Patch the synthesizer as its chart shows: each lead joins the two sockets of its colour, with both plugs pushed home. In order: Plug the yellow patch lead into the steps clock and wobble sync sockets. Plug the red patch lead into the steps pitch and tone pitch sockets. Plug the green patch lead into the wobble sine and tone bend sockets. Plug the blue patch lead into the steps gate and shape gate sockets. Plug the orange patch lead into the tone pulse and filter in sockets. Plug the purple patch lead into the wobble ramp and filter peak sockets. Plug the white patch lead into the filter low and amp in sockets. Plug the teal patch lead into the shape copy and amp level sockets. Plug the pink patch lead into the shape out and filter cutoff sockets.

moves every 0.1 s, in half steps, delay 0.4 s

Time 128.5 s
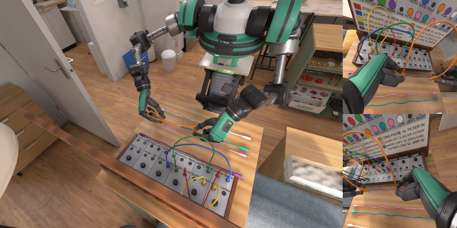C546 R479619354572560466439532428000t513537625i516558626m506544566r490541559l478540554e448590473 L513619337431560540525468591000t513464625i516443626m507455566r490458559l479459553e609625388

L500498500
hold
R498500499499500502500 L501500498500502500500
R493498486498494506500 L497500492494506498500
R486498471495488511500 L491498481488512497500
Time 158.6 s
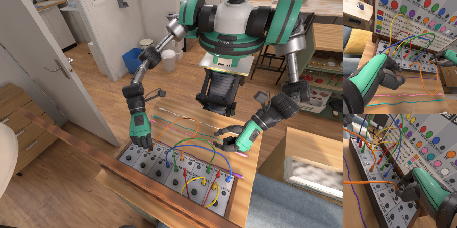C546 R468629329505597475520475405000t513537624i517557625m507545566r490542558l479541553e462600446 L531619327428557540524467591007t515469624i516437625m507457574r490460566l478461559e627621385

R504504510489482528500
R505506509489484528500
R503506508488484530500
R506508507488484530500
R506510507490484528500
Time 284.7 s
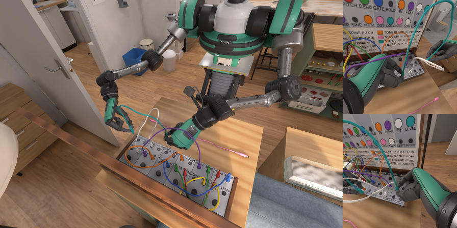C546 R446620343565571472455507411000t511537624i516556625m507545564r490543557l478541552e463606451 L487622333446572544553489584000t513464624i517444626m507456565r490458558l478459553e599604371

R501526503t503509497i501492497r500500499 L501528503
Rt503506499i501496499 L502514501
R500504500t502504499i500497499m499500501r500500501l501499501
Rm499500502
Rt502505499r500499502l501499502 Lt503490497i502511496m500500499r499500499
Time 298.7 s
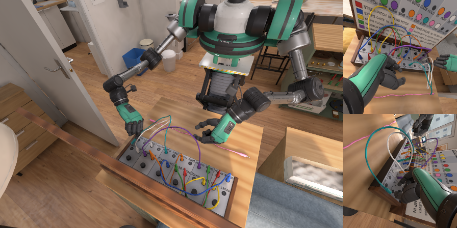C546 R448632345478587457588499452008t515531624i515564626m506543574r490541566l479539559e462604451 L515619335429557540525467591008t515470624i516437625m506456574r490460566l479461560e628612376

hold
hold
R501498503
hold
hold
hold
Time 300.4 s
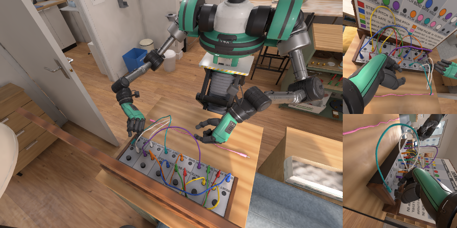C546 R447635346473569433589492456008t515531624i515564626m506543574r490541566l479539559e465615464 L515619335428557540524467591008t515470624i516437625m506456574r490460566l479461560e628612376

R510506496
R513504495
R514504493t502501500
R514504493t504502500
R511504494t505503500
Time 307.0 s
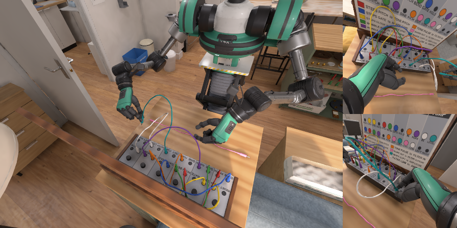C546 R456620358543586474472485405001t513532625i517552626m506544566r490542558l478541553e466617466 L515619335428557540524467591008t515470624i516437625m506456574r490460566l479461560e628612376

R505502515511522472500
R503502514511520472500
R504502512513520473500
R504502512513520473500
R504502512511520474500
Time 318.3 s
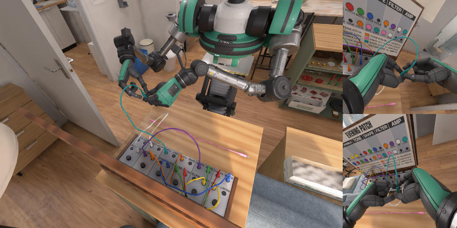C546 R463592364566560456434519427008t515530624i515564625m507543574r490540566l479539560e466616464 L468597363419549532531490595000t515464624i516443625m507455563r490457556l478458551e593607375

R503502499
hold
hold
Rt500498500 Lt503493498i501508497
Rt500502500i500497500 Lt503496499i501505498r500501501l500500501
Rt500504500i500495500 Lm500501502r500501502l500501502
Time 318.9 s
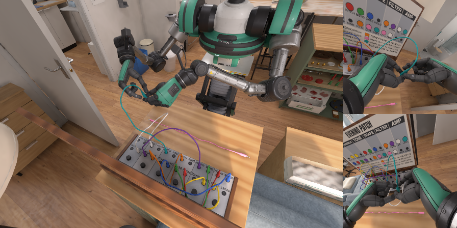C546 R464592364566560456434519427008t515530624i515564625m507543574r490540566l479539560e466616464 L468597362419549532531490595000t514463624i516443625m507455563r490457556l478458551e593607375

Li501505499
Rt500504500i501495500 Lm500501502r500501502l501501502
R500500500t500504500i501495500
Rt499504500i500495500
Rt499502499i500497499
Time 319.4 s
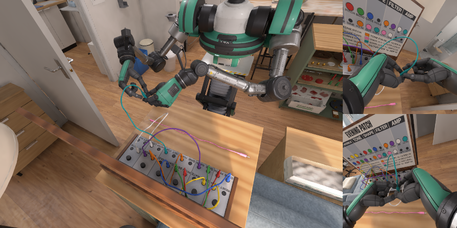C546 R464592364567560456434519427005t515532624i515561626m507544574r490540566l479539560e466616464 L468597362419549532531490595000t514464624i516442625m507455564r490458557l478459552e593607375

Rt500506498i501493497m500500498r500500498l500500499
Rt500511496i502489495m500500497r500500497l500500497
Rt501512496i502489496l501500497
Rt500512496i502489496m500500497r500500497
Rm500500497r500500497l501501498
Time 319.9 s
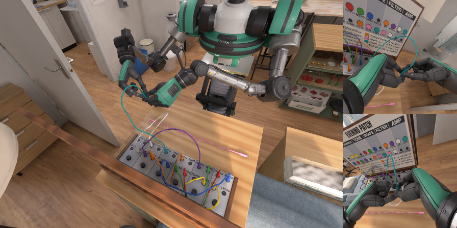C546 R463592364566560456434519427001t516535625i516557626m507544574r490540566l479539560e466616464 L468597362419549532531490595000t515464624i516442626m507456565r490458559l479460553e593607375

Rm500500497l500500498
Rm500500497r499500497l500500498
Rm500500497l500500498
Rm500500497r500500497l500501498 Lt501496499i500505498
Lt500499500i500502500
Rm500500497r500501498l500501498 Lt500501500i500499500
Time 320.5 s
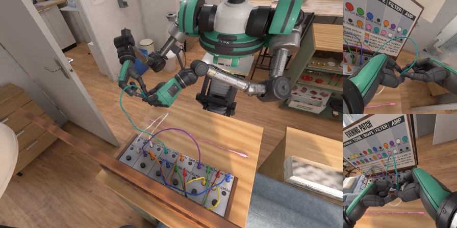C546 R464592364566560456434519427000t516536624i516556625m507544569r491540561l479540555e466616464 L468597363419549532531490595000t515464624i516442626m507456565r490458559l479460553e593607375

Lt500501500i500498500
Lt500502500i500498500
Rt501511497m500501499r500501499l500501499 Lt501502500i500497500
Lt501504500i500496500
Lt500503500i499496500m500500502r500500502l500500502
Rr499501499 Lr500502503l500501504
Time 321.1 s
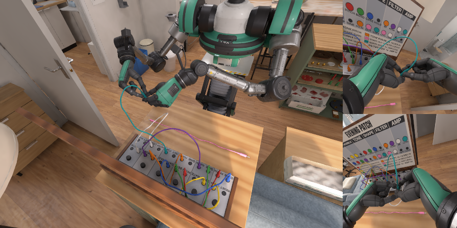C546 R464592364566560456434519427000t516536624i516556625m507544564r490541558l479541552e466616464 L468597362419549532531490595002t515466624i516441626m507456565r490458559l479460553e593607375

Lm500502505r500503504
Lt500501500r500502503l500501504
Lm500501504r500500502
L502498501r500500502
L507492499m499500502r500500502
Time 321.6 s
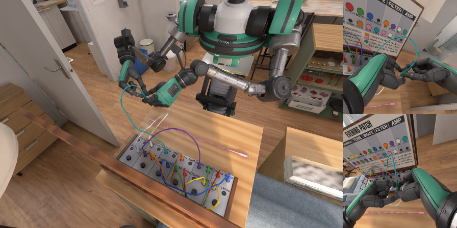C546 R464592364566560456434519427000t515536624i516557625m507545563r490542557l478542551e466616464 L468597362419549532531490595008t515469624i515436626m507456567r490459560l479460555e593607375

L518486494m499500502r500500502l501500501
L531486487r500499501
L544492482501500498500m500499502
L557502472505500493500
L566512467510500491500e555494486
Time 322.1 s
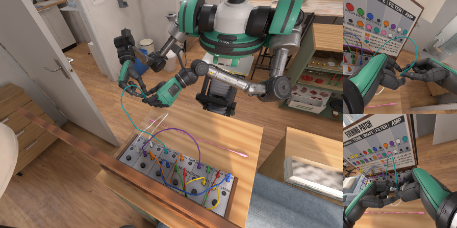C546 R463592364566560456434519427000t515536624i516557625m507545563r489542556l478542551e466616464 L469596362419549532531490595008t515470624i515436626m506458572r490461565l478461559e594607374

L567520463514500488500
L566526460515498485500
L564532461516498483500
L559534462515498485500
L547530470512500486500
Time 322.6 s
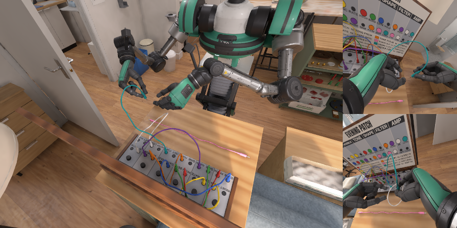C546 R463592364566560456434519427000t515536624i516557625m507545563r489542556l478542551e466616464 L484597355421551534530484594009t515470624i515436626m506457574r491460566l479461560e607606371

Rt502511496r500501500 L533522479509500489500
L517512490
hold
L500500500
hold
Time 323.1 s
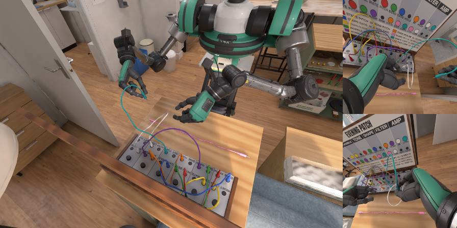C546 R464592364566560456434519427000t515536624i516557625m507545563r489542556l478542551e466616464 L499605346428557539525468591009t515470624i515436626m506457574r491460566l479461560e616605370

R499498497
R486498481498494506500
R470498464498488510500
R454500444497480514500
R445502430495474517500
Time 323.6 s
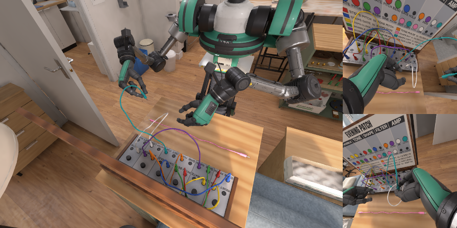C546 R463592364566560456434519427000t516536624i516557625m507545563r490543556l478542551e466616464 L500606345428557540524467591009t515470624i515436626m506457574r491460566l479461560e617605370

R443510422494474519500
R449524425493476521500
R458546433494478519500
R469564444496482516500
R479580461497488512500
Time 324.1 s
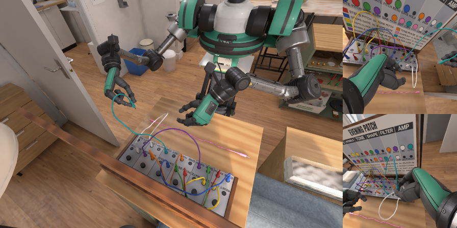C546 R453592351566567465446510416000t516536624i516557625m507545563r490543556l478542551e463608454 L500606345428557540524467591009t515470624i515436626m506457574r491460566l479461560e617605370

R488592476496492509500
R496598490498496506500
R498596499
R500580500
R500564500
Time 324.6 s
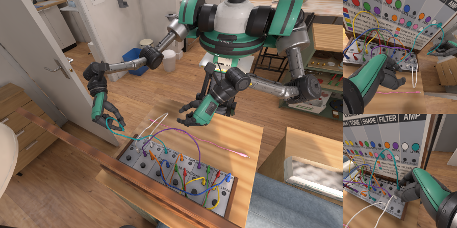C546 R444609336562574475461501408000t516536624i516557625m507545563r490543556l478542551e465597440 L500606345428557540524467591009t515470624i515436626m506457574r491460566l479461560e617605370

R500544500
R502528501
R502514501
hold
hold
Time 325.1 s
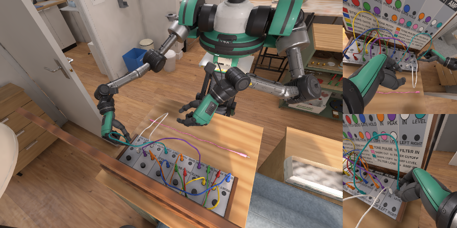C546 R443630335561575475462500407000t516536624i516557625m507545563r490543556l478542551e468601440 L500606345428557540524467591009t515470624i515436626m506457574r491460566l479461560e617605370

hold
hold
hold
R497496501
hold
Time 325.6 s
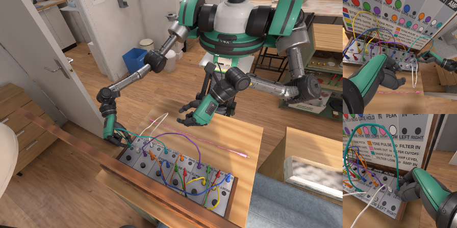C546 R443633335561575475462499407000t516536624i516557625m507545563r490543556l478542551e469602440 L500606345428557540524467591009t515470624i515436626m506457574r491460566l479461560e617605370

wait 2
R504504502
R506508502501498503500
R504508502
R502508501
R502508501
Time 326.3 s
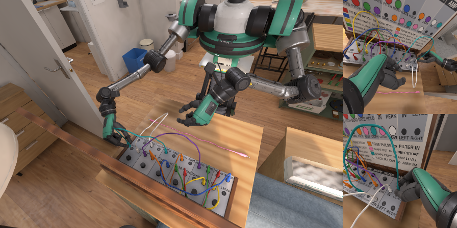C546 R443633336561575475462499407000t516536624i516557625m507545563r490543556l478542551e469602440 L500606345428557540524467591009t515470624i515436626m506457574r491460566l479461560e617605370

R500506500
R500504500
R499506502
hold
hold
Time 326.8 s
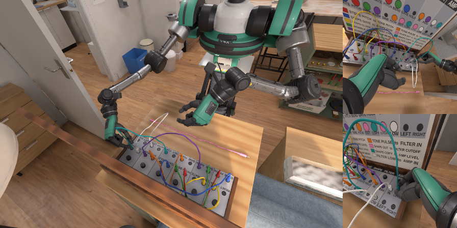C546 R444635336560576476463499407000t516536624i516557625m507545563r490543556l478542551e469603440 L500606345428557540524467591009t515470624i515436626m506457574r491460566l479461560e617605370

hold
hold
hold
R502506501
R502510501
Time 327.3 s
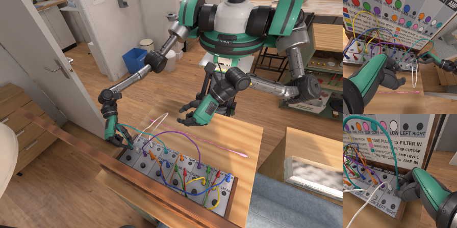C546 R444636336560576475463499407000t517536624i516557625m507545563r490543556l478542551e469603440 L500606345428557540524467591009t515470624i515436626m506457574r491460566l479461560e617605370

R500512500
R499514502
R499514502
R500510500
hold
hold
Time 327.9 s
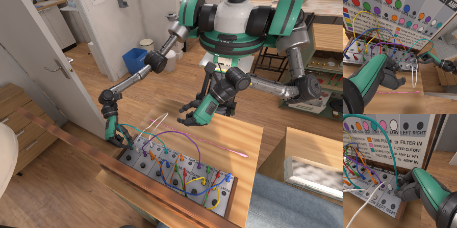C546 R444637336560576475463499407000t517536624i516557625m507545563r490543556l478542551e470603440 L501606345428557540524467591009t515470624i515436626m506457574r491460566l479461560e617605370

hold
Rt499511497
R501508503t499508498i501492498
R501502503t500502499i500498499
R498498504501500498500t500499500i500501500
R499494502t500499500i500501500
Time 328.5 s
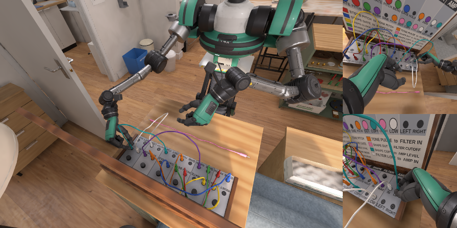C546 R444637336560576475463499407000t517536624i516556625m507545563r490543556l478542551e470603440 L501606345428557540524467591009t515470624i515436626m506457574r491460566l479461560e617605370

R499490502t501498500i500502500
R500484500
R500484500
Rt499500500i500501500m500500502r500499501l500499501
Rt498500500i499501500m500501504r500500503l500500503
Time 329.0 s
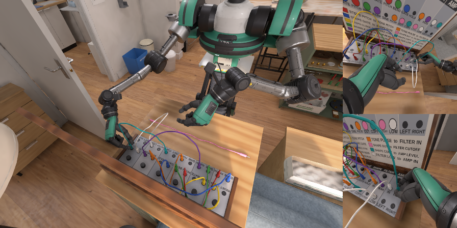C546 R444636336561575475463500407002t517534624i516558626m507545563r490543556l478542551e469603440 L500606345428557540524467591009t515470624i515436626m506457574r491460566l479461560e617605370

Ri499502500m500500505r500498506l500499503
Rt498499500m499499507r500499504l501498506
Rt499502500i500497500m499498508r500498507l501498506
R499498502497500501500t499504500i500495500
Ri501495500
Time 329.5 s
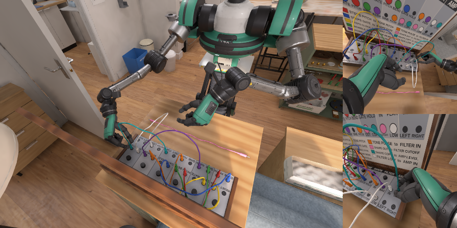C546 R444634336561575475463500407004t517533624i516560625m507545566r490542558l478541553e469603440 L500606345428557540524467591009t515470624i515436626m506457574r491460566l479461560e617605370

Rt500504500i501495500
Rt500504500i501495500
R500502500t500499500i500497500
R500506500t500504499i500495498m500500499r500500499
R502510501t500508497i501492496m500500497r500500497l500500497
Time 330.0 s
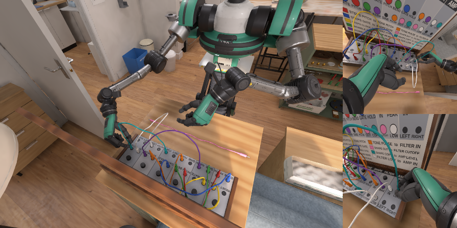C546 R443634336561575474463498407000t515536624i516557626m506543574r490540566l479539559e469603441 L500606345428557540524467591009t515470624i515436626m506457574r491460566l479461560e617605370

R502514501t501512496i502491496l501500497
R500520500i502491496m500500497r500500497
R500524500m500500497r500500497l501501498
R500528500t499510497m500500497l501501498
R500528500t498509497m500500497r500500497l500500498
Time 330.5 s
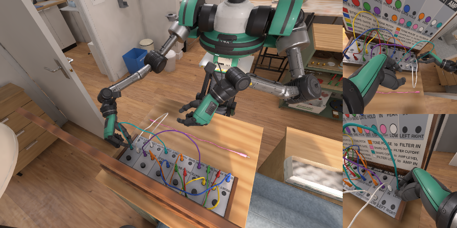C546 R443634336561575474463498407000t515536624i516554625m506543573r490540565l478539559e469603441 L501606345428557540524467591009t515470624i515436626m506457574r491460566l479461560e617605370

R499526502m501500497r500501497l500500498
R499520502
R498520504t497510497m500500497r500501497l500501498
R500520504
R503520503m500500497r500501498l500501498
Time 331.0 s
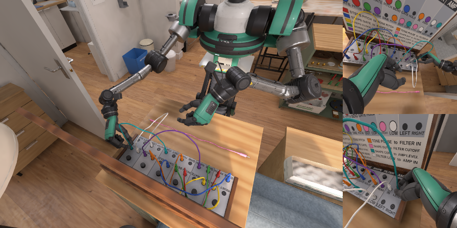C546 R443636336561575473463497407000t518537624i517554625m506544569r490540561l479540555e470603440 L501606345428557540524467591009t515470624i515436626m506457574r491460566l479461560e617605370

hold
R502512501
R502506501t497509497i501490497m500501499r500501499l500501499
R500506500
R499506502
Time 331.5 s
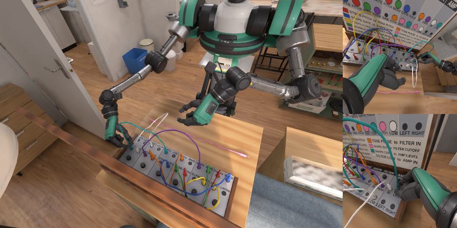C546 R443636336561575473463497407000t518538624i517555625m507544564r490542557l478541552e470604440 L501606345428557540524467591009t515470624i515436626m506457574r491460566l479461560e617605370

hold
hold
R490500504t499507497i501492497 L505504498499502497500t500499500i500502499
R480492511t499502499i500498499 L512508496495502491500
R480474522t500499500i500501500 L522512494493504486500i500501500
R489458537501502503500i500501500 L530516495490506483500
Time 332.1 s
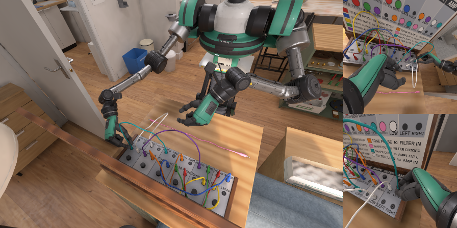C546 R443636336561575474463498407000t516538624i517555625m507545563r490542556l478542551e470604440 L501606345428557540524467591009t515470624i515436626m506457574r491460566l479461560e617605370

R512456561503502503500t500494501i499507501m500500502r500499502l500499501 L540520497486508477500
R532460580504500506500t500493500i499508500m500497504r500497503l501497503 L548524494481510473500
R540470592504500510500t499494500i499506500m500499507r500498506l500498504 L550528490480510470500e524476488
R539482594507500514500i499503500m500500504l501498506e487534599 L550530490483510469500
R534490585511500520500i499501500m500500503r500500503 L550528490483510469500
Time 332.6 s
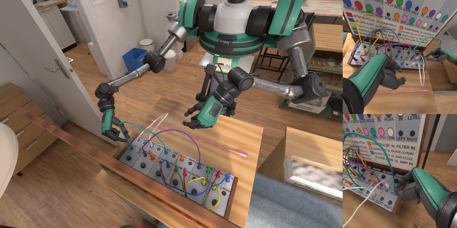C546 R441630342559576474462498408000t516537624i517556625m507545563r490542556l478542551e467605444 L506610344437568538524470592007t515469624i515437626m506457574r491460566l479461560e619603369

R525492571513500525500m500500502r500500502l501500504 L550528490482510471500
R514494551516502530500r500500502l500500502 L549530492482508471500
R505496535517502533500m500500502r500500502l500500502 L549530492482508471500
R505498526517502533500m500500502r500500502 L550532490482510471500
R508500523517502533500m499500502r500500502 L550532490483510469500
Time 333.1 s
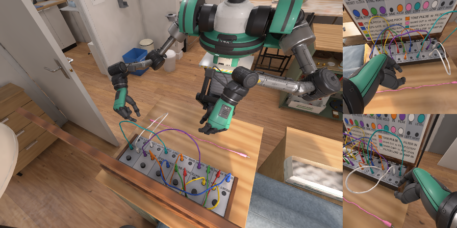C546 R450624366546586479461499408007t515531624i515563625m507543569r490540562l479539557e464616469 L521618341462588529526480594007t515469624i515437626m506457574r491460566l479461560e625598367

R516506519517502533500m499500502 L549530492481510468500
R522514515517502533500 L548530494480510470500
R527520513517502533500m500501502 L549532492482510471500
R532526511517502533500 L549532492483510469500
R532532511516504535500 L549532492482510471500
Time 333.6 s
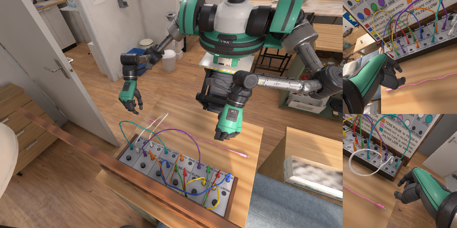C546 R451625375514599494458500409007t515531624i515563625m506543572r490540565l478539560e460613478 L537628337493599513530490595007t515469624i515437626m506457574r491460566l479461560e631595367

R531536515514504534500 L549534492482508471500
R530544517515502532500 L548534494482508471500
R530548517515502532500 L548532494482510471500
R525542513513502527500 L539526494486508477500e513494501
R518534508509502519500 L528518494490506483500
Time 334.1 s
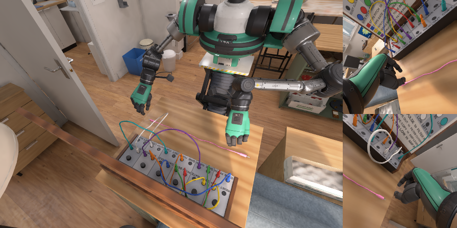C546 R457632379485599508455500411007t515531624i515563625m506544574r490540566l478539560e460613476 L550636335518598497536496593007t515469624i515437626m506457574r491460566l479461560e635594367

R509520504 L514510497
R504506502503500503500 L504502500499500497500
hold
hold
R500500500502500505500 L499502502496500494500
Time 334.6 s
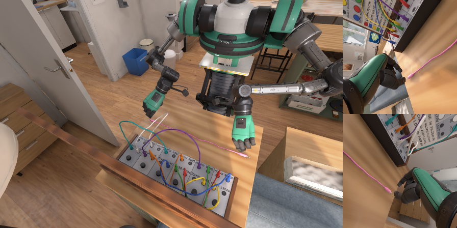C546 R463642383463591519453500412007t515531624i515563625m506544574r490540566l478539560e463616473 L561643332538591482543500590007t515469624i515437626m506457574r491460566l479461560e639593368

R500504500503500514500 L499504502492500488500
R501506498506500522500 L497508501486502481500
R501510498509502525500 L498510499483502478500
R502514501508502527500 L498514499482502475500
R503518499507500529500 L499518502482502475500
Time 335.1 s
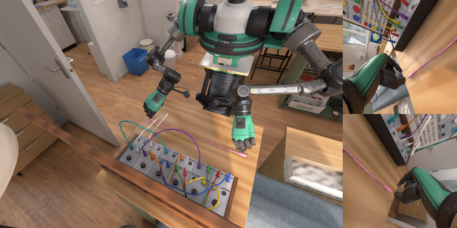C546 R463643383458588521453499412007t515531624i515563625m506544574r490540566l478539560e464617472 L562643333542588480542501591007t515469624i515437626m506457574r491460566l479461560e637594368

R503526499509500530500 L501524503482502475500
R503532499508500527500 L499532502483502478500
R500538500507500520500 L500540500488502482500
R500540500504500512500 L500542500492500488500
R502534501501500507500 L499534502e486508503
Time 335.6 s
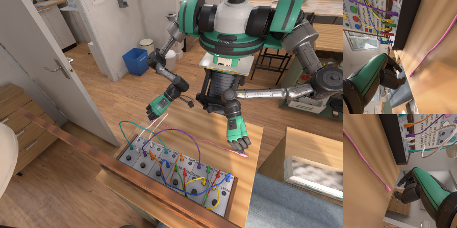C546 R462646383439575528453494412007t515531624i515563625m506544574r490540566l478539560e466618468 L562646332558574467545505589007t515469624i515437626m506457574r491460566l479461560e630597367

R502524501 L501524503
R500512500 L500512500
Rt502500501 L502508501
hold
Rt504499501 Lt504501501
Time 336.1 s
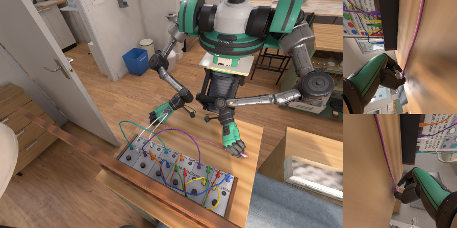C546 R462655383430564531453492412007t514531624i515563625m506544574r490540566l478539560e470620465 L562655332566564461546508589007t514469624i515437626m506457574r491460566l479461560e623601368

Rt504501501i500497500 Lt504499501i501504500
Rt503505500i500495500 Lt503497501i501506500
Lt503496500i501507499
Rt503506500i501495500 Lt503494500i501509499
Rt503505500i501494500 Lt503494500i501509499
Rt503505500i501494500 Lt503494500
